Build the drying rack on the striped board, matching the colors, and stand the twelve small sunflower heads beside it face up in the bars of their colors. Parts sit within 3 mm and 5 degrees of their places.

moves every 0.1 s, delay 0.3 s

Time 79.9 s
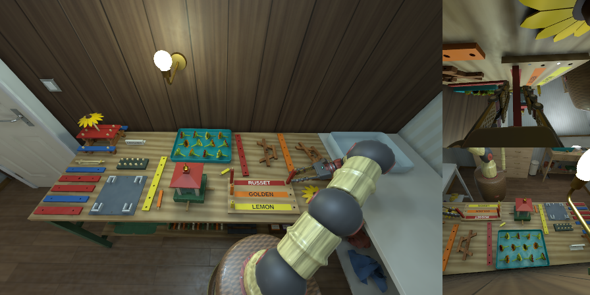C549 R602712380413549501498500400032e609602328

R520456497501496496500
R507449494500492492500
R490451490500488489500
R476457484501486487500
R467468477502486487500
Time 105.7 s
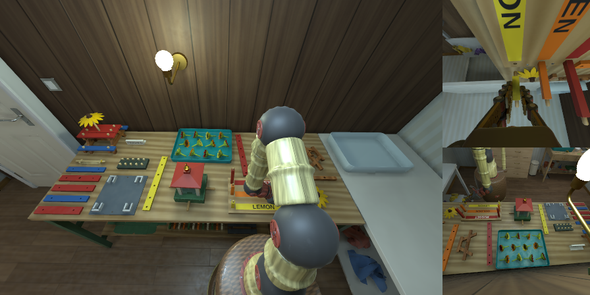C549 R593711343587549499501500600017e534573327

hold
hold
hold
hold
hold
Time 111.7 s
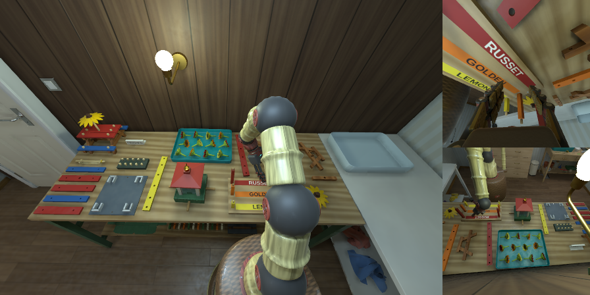C549 R562709385545583467561499579062e534572339

R483497534509515508500
R483497534509514507500
R483497534509514506500
R482497535510515506500
R483497535510515506500
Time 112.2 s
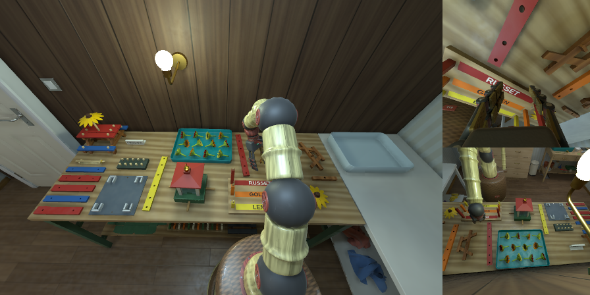C549 R552709404524592469580499559062e537577344

R483497534510515505500
R483497534511515505500
R482496535511515504500
R483497533511515503500
R484500532511514503500
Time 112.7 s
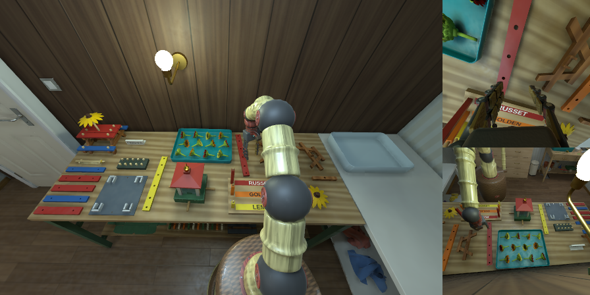C549 R543708423507598482594500535062e538581348

R486504528509512502500
R489509522507509501500
R493512514505506501500
R496512506504503501500
R498508501
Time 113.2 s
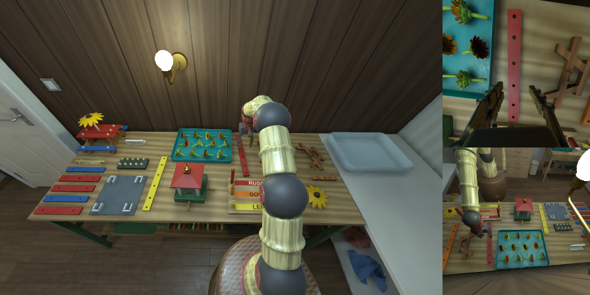C549 R534711441500600497599500511062e536585351

R499504498
R500501498
hold
hold
hold
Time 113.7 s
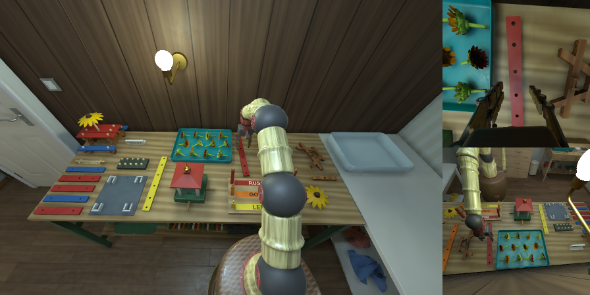C549 R534714442500600500600500509062e536588352

R499505498500501500494
R499513498
R499521498
R499523499
R499521498
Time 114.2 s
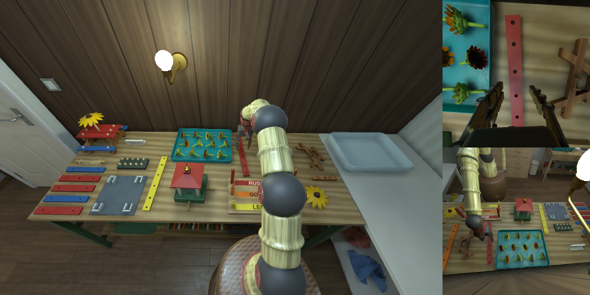C549 R534718442500600500600500508062e536590353

R499516498
R499510498
R499507497
R499503498
R500501499
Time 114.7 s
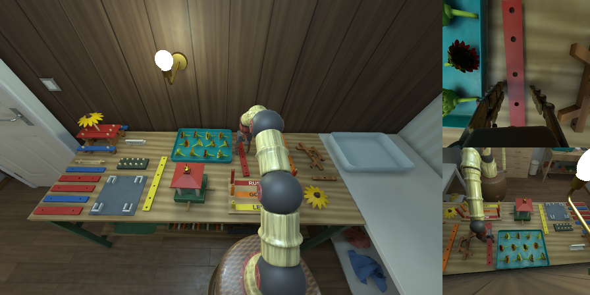C549 R534729441500600500600500508057e536596356

hold
hold
R499497499500500499469
hold
R499498498
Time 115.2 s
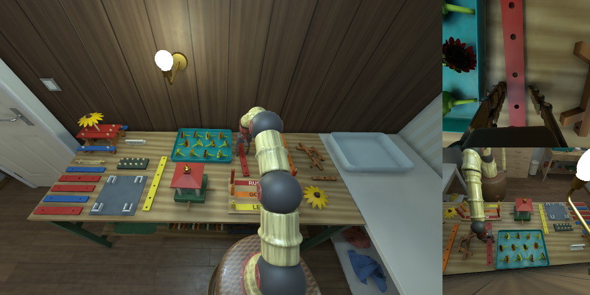C549 R534730441500600500600500508056e536597356

R500499498
hold
hold
hold
hold
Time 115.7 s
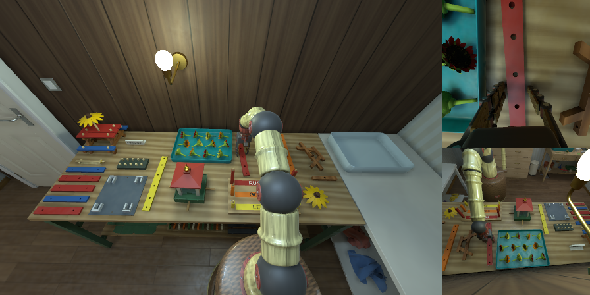C549 R534730441500600500600500508048e536597356

hold
hold
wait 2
R500489498500499500500
R501477496500498500500
R503462491501494500500
